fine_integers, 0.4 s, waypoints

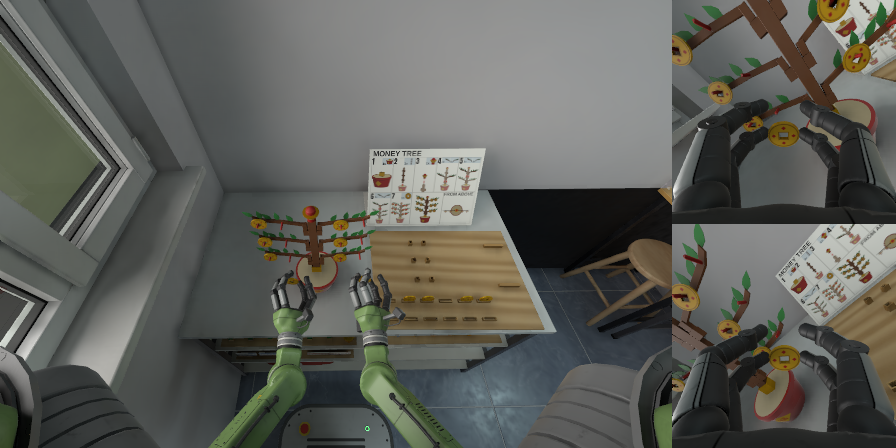R 461 -93 188, 100 1 -3, -1 -73 -68, 33, tips 18 -25 147, 18 24 147, -18 26 147, -18 -26 147. L 459 114 181, 100 1 -1, 0 -78 -62, 34, tips 18 25 147, 18 -25 146, -18 -26 147, -18 26 147. Base. Head 0 52. Camera 106 0 891, 61 0 -79, 0 -100 0
46090,-9310,18774,-18083,7051,-17575,3350,1831,-2503,14667,1842,2447,14669,-1842,2576,14657,-1842,-2562,14665,45867,11383,18087,-18467,6286,-18177,3401,1829,2486,14673,1842,-2515,14640,-1842,-2559,14659,-1842,2583,14689,0,0,0,-3,9092

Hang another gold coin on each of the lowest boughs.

47121,-8628,19806,-17440,7579,-17158,3336,1831,-2443,14668,1842,2479,14677,-1842,1487,14360,-1842,-1464,14365,46921,12380,18906,-17901,6747,-17871,3440,1829,2507,14679,1842,-2544,14648,-1842,-1468,14363,-1842,1491,14479,-1,9,1,-7,9094
